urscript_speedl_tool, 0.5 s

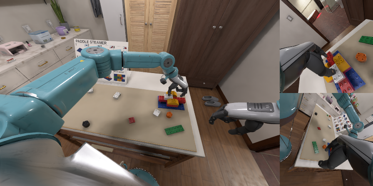R 284 314 136, 0 100 0, -80 0 59, 27, tips 15 18 124, 15 76 126, 6 44 74. L 208 404 366, -3 100 0, -99 -3 12, 35, tips 16 -13 125, 15 -82 125, 6 -44 74. Base. Head 27 47. Camera 495, 0 73 68, 100 0 0

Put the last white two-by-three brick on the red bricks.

speedl(in_tool([0.000, 0.000, 0.000, 0.00, 0.00, 0.00]), a=5) # right
rq_move(184) # right
set_thumb([0.000, 0.000, 0.000]) # right
set_index([0.000, 0.000, 0.000]) # right
set_middle([0.000, 0.000, 0.000]) # right
speedl(in_tool([-0.002, 0.091, -0.044, 0.01, -0.01, 0.07]), a=5) # left
rq_move(164) # left
set_thumb([-0.005, -0.002, -0.001]) # left
set_index([0.000, 0.003, 0.000]) # left
set_middle([0.000, 0.000, 0.000]) # left
set_base([0.000, 0.000, 0.000])
set_head([0.00, 0.00])
